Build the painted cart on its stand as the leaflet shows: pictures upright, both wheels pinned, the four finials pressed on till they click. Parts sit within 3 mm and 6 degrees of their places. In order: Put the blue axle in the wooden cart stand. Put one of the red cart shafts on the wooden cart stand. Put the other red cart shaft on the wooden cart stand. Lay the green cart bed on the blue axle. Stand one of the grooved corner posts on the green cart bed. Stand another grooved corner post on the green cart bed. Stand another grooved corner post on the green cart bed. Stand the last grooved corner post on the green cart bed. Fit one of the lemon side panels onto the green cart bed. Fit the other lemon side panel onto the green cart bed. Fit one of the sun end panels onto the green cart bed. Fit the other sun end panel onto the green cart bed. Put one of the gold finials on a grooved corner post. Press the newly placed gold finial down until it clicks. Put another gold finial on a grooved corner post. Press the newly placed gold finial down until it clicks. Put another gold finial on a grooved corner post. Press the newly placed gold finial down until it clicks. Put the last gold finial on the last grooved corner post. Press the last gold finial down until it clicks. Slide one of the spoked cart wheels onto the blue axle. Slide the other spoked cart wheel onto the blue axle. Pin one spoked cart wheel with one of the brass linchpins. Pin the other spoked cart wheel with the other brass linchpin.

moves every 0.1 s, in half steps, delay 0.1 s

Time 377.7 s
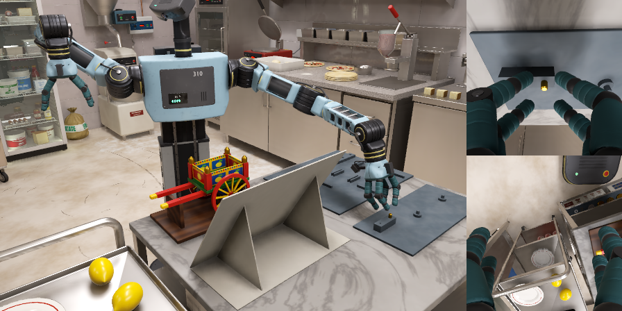C521 R372568543500600500596500527112t519434631i519566631m481566631r481434631e339528611 L610644510523593471579500561022t519519631i519481631m481481631r481519631e565584595

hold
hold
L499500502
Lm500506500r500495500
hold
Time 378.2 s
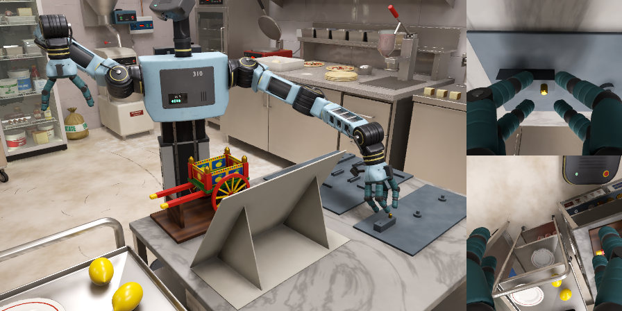C521 R372568543500600500596500527112t519434631i519566631m481566631r481434631e339528611 L610645510523593471579500562022t519519631i519481631m481481631r481519631e565584595

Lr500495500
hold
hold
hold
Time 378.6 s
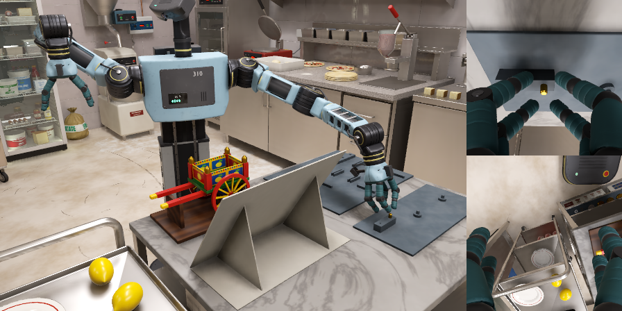C521 R372568543500600500596500527112t519434631i519566631m481566631r481434631e339528611 L610645510523593471579500562022t519519631i519481631m481486631r481514631e565584595

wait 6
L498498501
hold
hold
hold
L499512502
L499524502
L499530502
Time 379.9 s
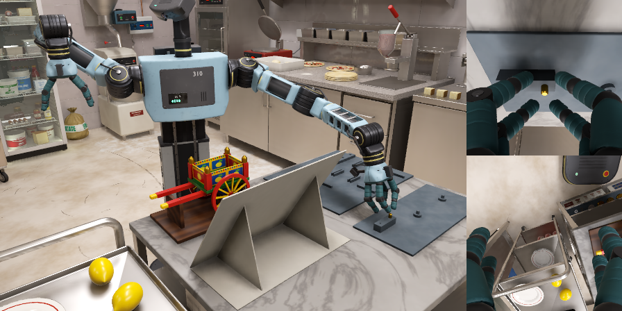C521 R372568543500600500596500527112t519434631i519566631m481566631r481434631e339528611 L610646510523593471579500562022t519519631i519481631m481486631r481514631e564585594

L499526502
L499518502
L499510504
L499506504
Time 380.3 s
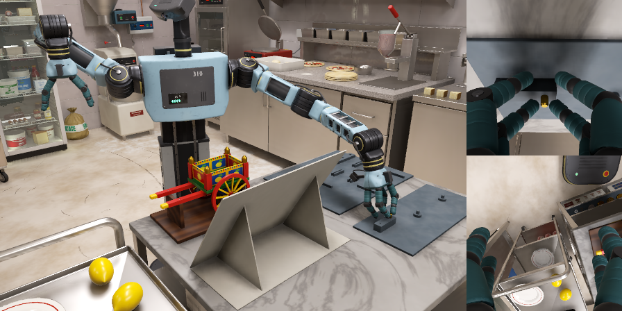C521 R372568543500600500596500527112t519434631i519566631m481566631r481434631e339528611 L610650510523593471579500562022t519519631i519481631m481486631r481514631e563586593

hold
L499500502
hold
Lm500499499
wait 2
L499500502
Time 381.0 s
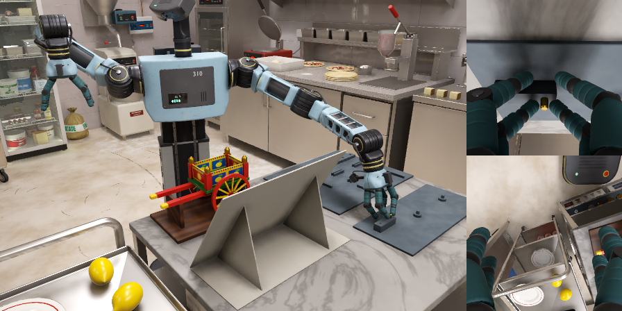C521 R372568543500600500596500527112t519434631i519566631m481566631r481434631e339528611 L610650510523593471579500562022t519519631i519481631m481486630r481514631e563586593

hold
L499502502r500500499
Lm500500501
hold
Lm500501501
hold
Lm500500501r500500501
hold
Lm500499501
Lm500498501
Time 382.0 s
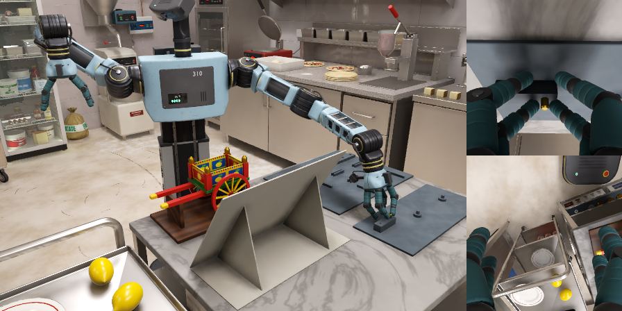C521 R372568543500600500596500527112t519434631i519566631m481566631r481434631e339528611 L610650510523593470579500562022t519519631i519481631m481486631r481513631e563586593

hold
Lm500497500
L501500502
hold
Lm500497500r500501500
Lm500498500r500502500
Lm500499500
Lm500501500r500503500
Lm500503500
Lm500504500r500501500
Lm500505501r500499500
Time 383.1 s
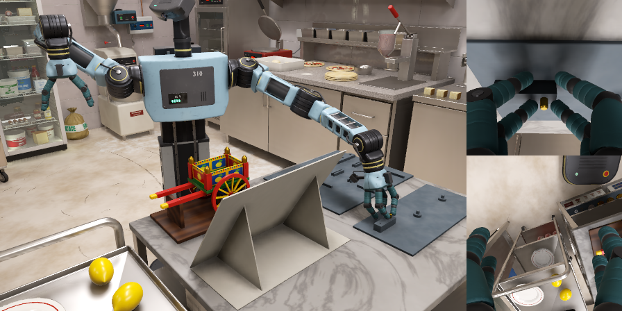C521 R372568543500600500596500527112t519434631i519566631m481566631r481434631e339528611 L610650510523593471579500562022t519519631i519481631m481486631r481516631e563586593

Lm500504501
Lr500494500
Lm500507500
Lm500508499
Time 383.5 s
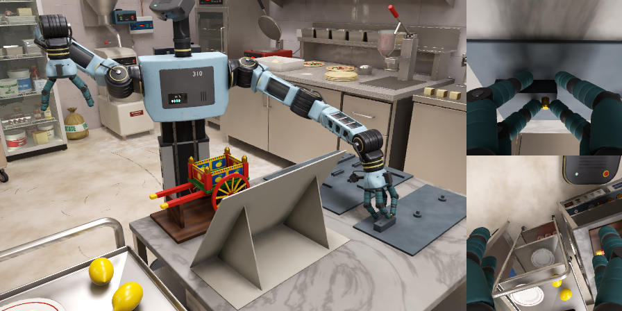C521 R372568543500600500596500527112t519434631i519566631m481566631r481434631e339528611 L610650510523593470579500561022t519519631i519481631m481489632r481513631e563586593

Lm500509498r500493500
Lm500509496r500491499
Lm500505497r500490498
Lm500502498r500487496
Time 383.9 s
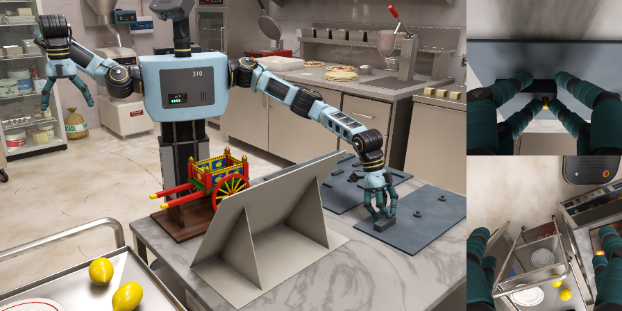C521 R372568543500600500596500527112t519434631i519566631m481566631r481434631e339528611 L610650510523593470579500562022t519519631i519481631m481490632r481512633e563586593

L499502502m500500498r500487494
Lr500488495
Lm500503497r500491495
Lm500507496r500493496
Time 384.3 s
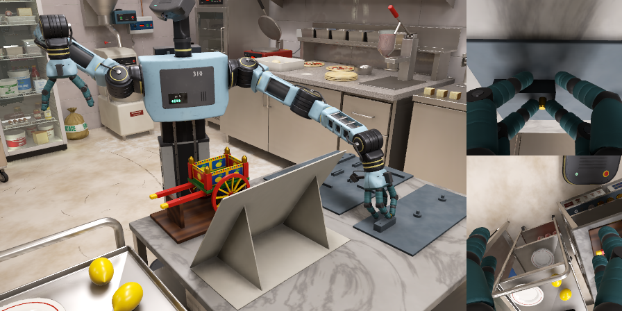C521 R372568543500600500596500527112t519434631i519566631m481566631r481434631e339528611 L610650510523593471579500562022t519519631i519481631m481486632r481508631e563586593

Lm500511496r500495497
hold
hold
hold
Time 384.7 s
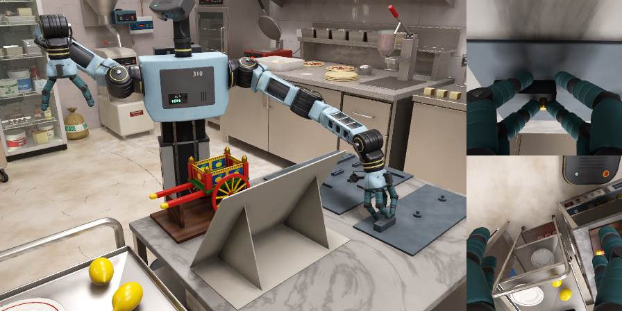C521 R372568543500600500596500527112t519434631i519566631m481566631r481434631e339528611 L610650510523593471579500562022t519519631i519481631m481488631r481510631e563586593

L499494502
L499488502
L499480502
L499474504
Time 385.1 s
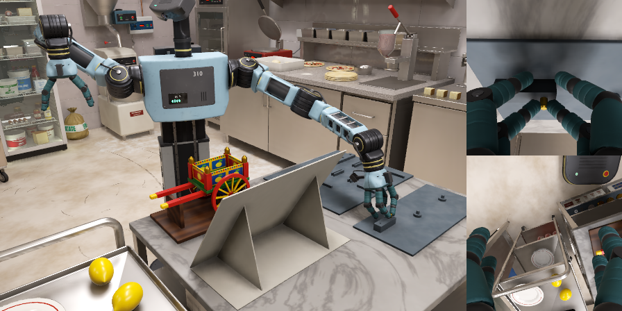C521 R372568543500600500596500527112t519434631i519566631m481566631r481434631e339528611 L610649510523593471579500562022t519519631i519481631m481489631r481510631e563585593

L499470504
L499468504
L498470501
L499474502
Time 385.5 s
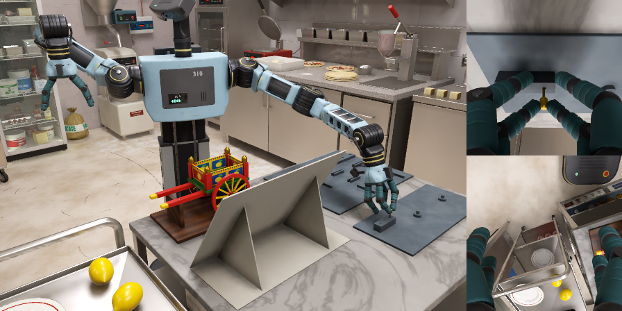C521 R372568543500600500596500527112t519434631i519566631m481566631r481434631e339528611 L610645510523593471579500562022t519519631i519481631m481489631r481510631e565584595

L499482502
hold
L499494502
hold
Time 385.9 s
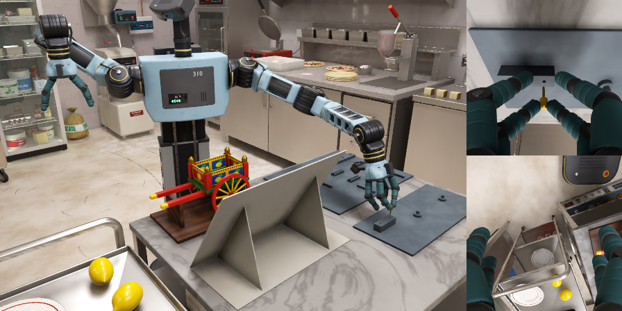C521 R372568543500600500596500527112t519434631i519566631m481566631r481434631e339528611 L610643510523593471579500562022t519519631i519481631m481489631r481510631e565584595

hold
hold
L495494509500508500500
L493490517500518500500
L487486530500530500500
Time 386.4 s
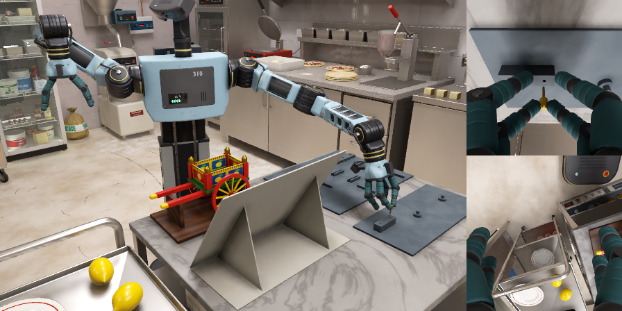C521 R372568543500600500596500527112t519434631i519566631m481566631r481434631e339528611 L610642510522593470581500559022t519519631i519481631m481489631r481510631e566584597

L484482539500542500500
L481482544500548500500
L480482546499552502500
L479484548499554502500
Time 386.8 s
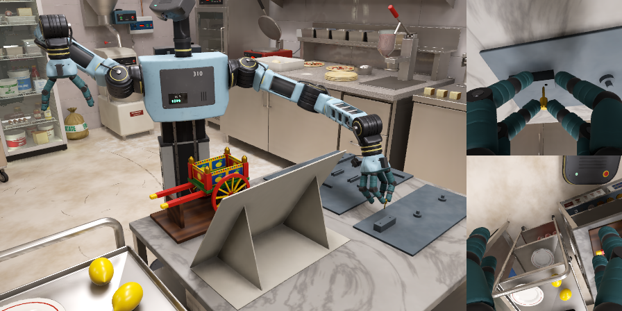C521 R372568543500600500596500527112t519434631i519566631m481566631r481434631e339528611 L607639516515593466592499539022t519519631i519481631m481489631r481510631e571584607

L478484548499556502500
L478486548500556500500
L478486546500554500500
L478488546500554500500
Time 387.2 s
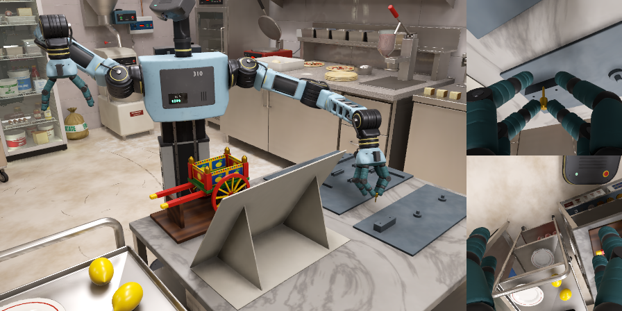C521 R372568543500600500596500527112t519434631i519566631m481566631r481434631e339528611 L603637523505593462599499511022t519519631i519481631m481489631r481511631e575582616

L479490544501554502500
L479492544501556502500
L479492542499556502500
L478494539499554502500
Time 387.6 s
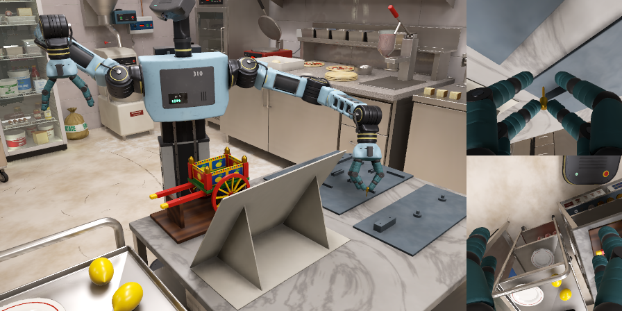C521 R372568543500600500596500527112t519434631i519566631m481566631r481434631e339528611 L600636529494593463598500482022t519519631i519481631m481489631r481511631e577581621

L478494539500554500500
L478496537500554500500
L479494536500554500500
L478496533500554500500
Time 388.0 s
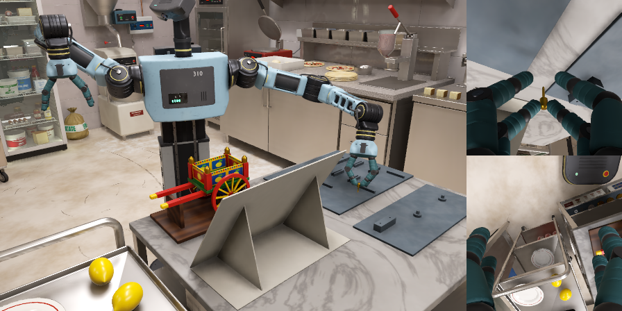C521 R372568543500600500596500527112t519434631i519566631m481566631r481434631e339528611 L597635535483593466589499454022t519519631i519481631m481489631r481511631e577580625

L478496533500554500500
L478498533500554500500
L478498531502554501500
L477498529501554502500
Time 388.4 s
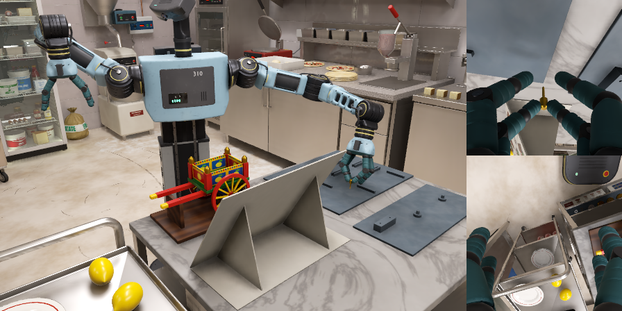C521 R372568543500600500596500527112t519434631i519566631m481566631r481434631e339528611 L593635540475593472572499431022t519519631i519481631m481489631r481511631e578579626

L476498526499554502500
L476498524500554500500
L477496522500554500500
L477496520500554500500
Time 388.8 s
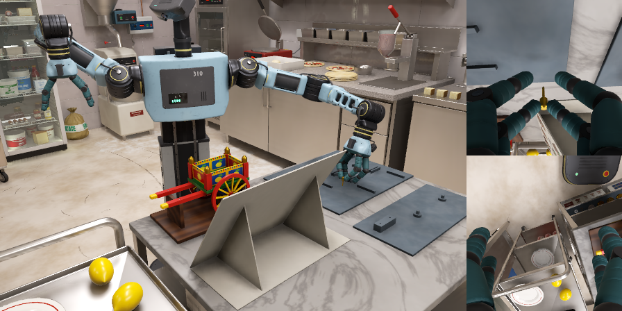C521 R372568543500600500596500527112t519434631i519566631m481566631r481434631e339528611 L589635544468593481549499413022t519519631i519481631m481489631r481511631e577579625

L477496520500554500500
L476498518500552500500
L476498516500552500500
L476496516500554500500
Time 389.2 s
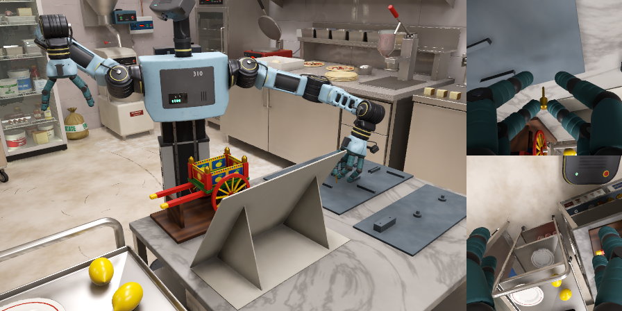C521 R372568543500600500596500527112t519434631i519566631m481566631r481434631e339528611 L586635547464593491522499403022t519519631i519481631m481489631r481511631e577580623

L477496514500554500500
L476496512500554500500
L476496512502554501500
L474496509502554501500
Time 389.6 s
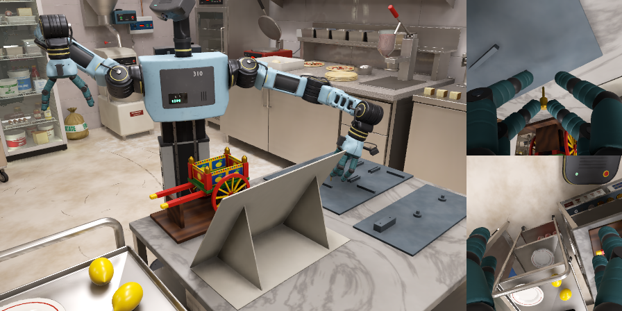C521 R372568543500600500596500527112t519434631i519566631m481566631r481434631e339528611 L583634549463593502494499400022t519519631i519481631m481489631r481511631e576581620

L474496509500554500500
L475496507500554500500
L473496507500552500500
L473496507500552500500
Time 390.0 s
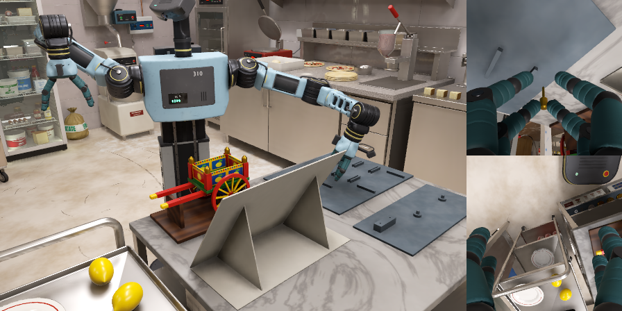C521 R372568543500600500596500527112t519434631i519566631m481566631r481434631e339528611 L579634550465593513465499406022t519519631i519481631m481489631r481511631e575581616

L473494507500554500500
L473494507500554500500
L474496505500554500500
L474496505500554500500
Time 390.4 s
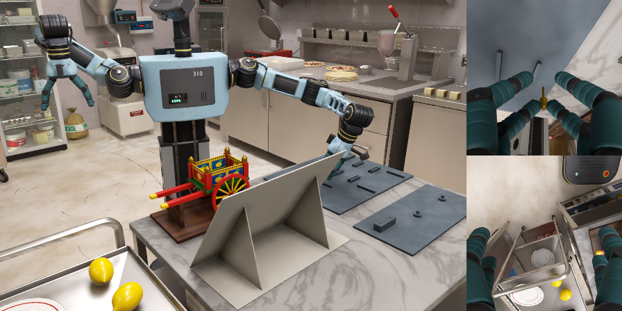C521 R372568543500600500596500527112t519434631i519566631m481566631r481434631e339528611 L575633551470593522440499420022t519519631i519481631m481489631r481511631e575582614

L472496502500552500500
L472496502500554500500
L472496504502554501500e495494482
L472494504500554500500e499484483
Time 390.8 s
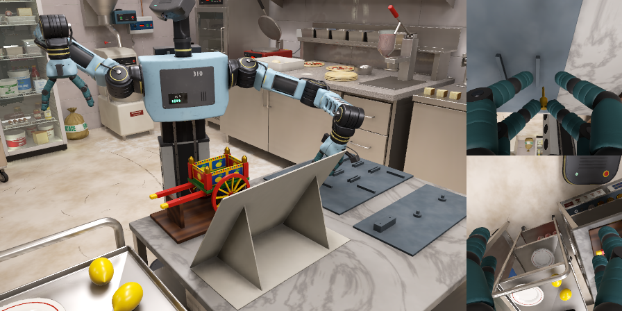C521 R372568543500600500596500527112t519434631i519566631m481566631r481434631e339528611 L571633552478593530419500441022t519519631i519481631m481489631r481511631e574582611

L470494504500552500500e499484483
L470494504500552500500e500482487
L470496504500552500500e500484487
L472496504499554502500
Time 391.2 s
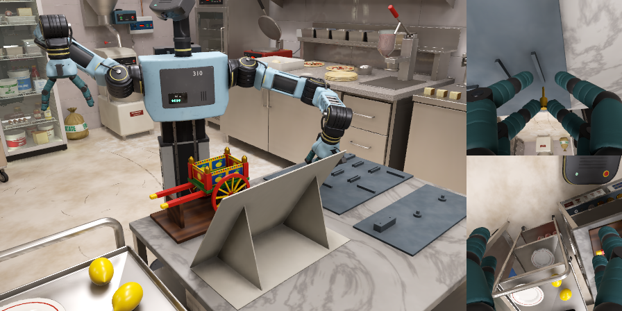C521 R372568543500600500596500527112t519434631i519566631m481566631r481434631e339528611 L566632552487593535406500466022t519519631i519481631m481489631r481511631e574579609

L472496504499554502500
L472494504500554500500e498484485
L470494504500554500500
L470494504500552500500
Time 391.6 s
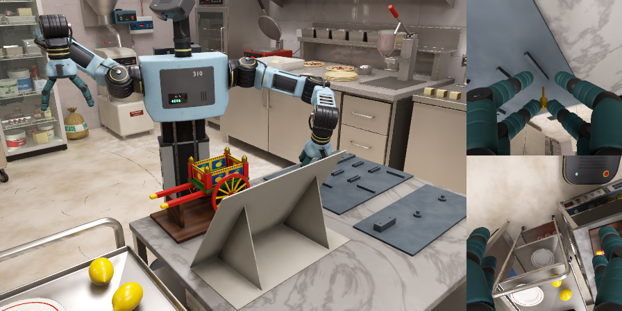C521 R372568543500600500596500527112t519434631i519566631m481566631r481434631e339528611 L562632552498593537400500495022t519519631i519481631m481489631r481511631e574577608

L470496504500552500500e498486487
L472494504500552500500e499482489
L472494504500554500500
L472494504500554500500
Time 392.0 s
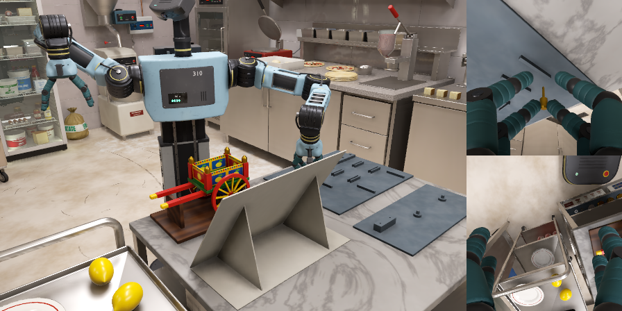C521 R372568543500600500596500527112t519434631i519566631m481566631r481434631e339528611 L558631553509593536403500523022t519519631i519481631m481489631r481511631e573575606

L472494504500554500500
L472494504501552502500
L472494504502552501500e500486494
L471494506502552501500e500484494
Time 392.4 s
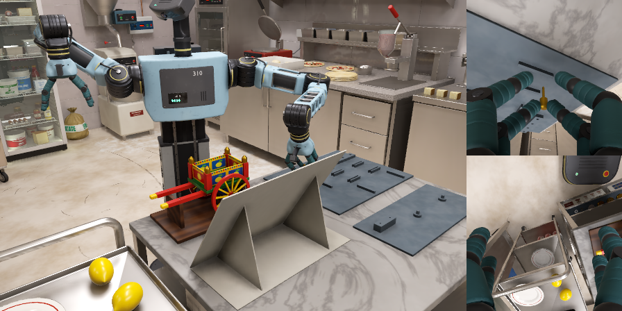C521 R372568543500600500596500527112t519434631i519566631m481566631r481434631e339528611 L554630553518593533413500550022t519519631i519481631m481489631r481511631e573574605

L471494506500554500500e501482496
L473492507500554500500
L473492507499554502500
L474492505499552502500
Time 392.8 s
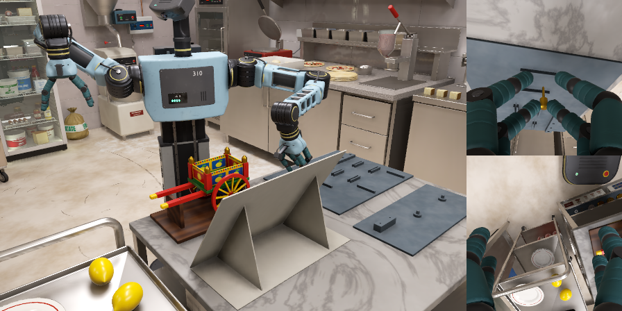C521 R372569543500600500596500527112t519434631i519566631m481566631r481434631e339528611 L550629553527593526431500573022t519519631i519481631m481489631r481511631e573571605

L474492505500552500500
L474492505500552500500
L474492505500554500500
L473492507500554500500
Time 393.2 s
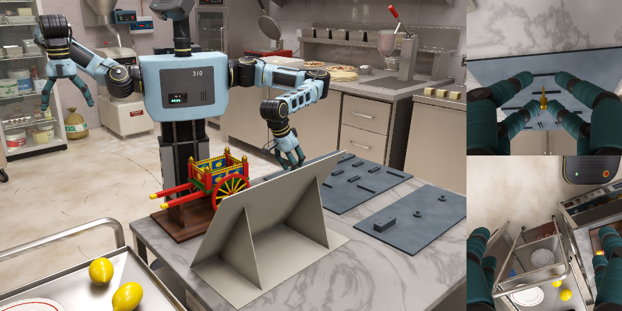C521 R372568543500600500596500527112t519434631i519566631m481566631r481434631e339528611 L546628554533593517455500589022t519519631i519481631m481489631r481511631e573571605

L475490507500554500500
L475490507500552500500
L475490505500552500500
L475490505500552500500
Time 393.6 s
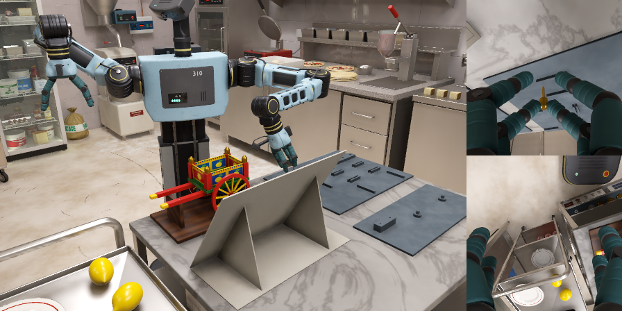C521 R372568543500600500596500527112t519434631i519566631m481566631r481434631e339528611 L542627554537593507482500598022t519519631i519481631m481489631r481511631e574570606

L476490503500554500500
L475488505500554500500
L477488506500554500500
L478488504500554500500
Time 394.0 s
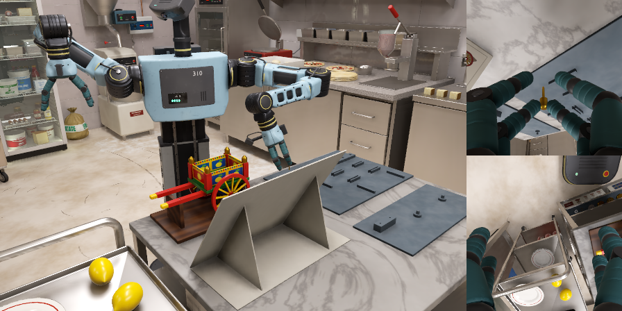C521 R372569543500600500596500527112t519434631i519566631m481566631r481434631e339528611 L538625554537593496511500599022t519519631i519481631m481489631r481511631e574569607

L479488502500550500500
L484490504502536501500
hold
hold
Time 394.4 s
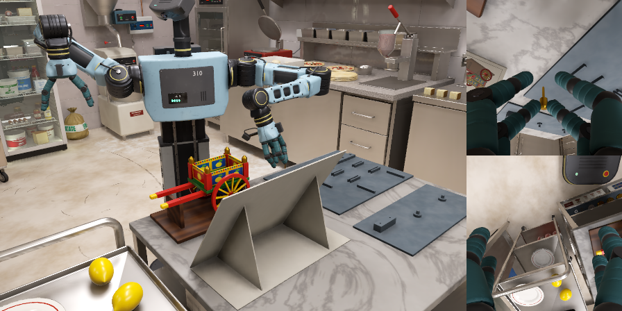C521 R372568543500600500596500527112t519434631i519566631m481566631r481434631e339528611 L535624554536593488532500595022t519519631i519481631m481489631r481511631e575568608

L499500502500504500500
hold
hold
L494492498499502502500
L485484494
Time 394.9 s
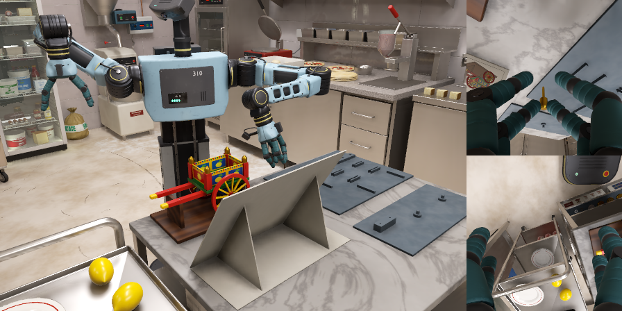C521 R372569543500600500596500527112t519434631i519566631m481566631r481434631e339528611 L535624554535593488534500594022t519519631i519481631m481489631r481511631e575568609

L476474489499504504500
L469466487501506504500
L456454487500508508500
L445444490499512510500
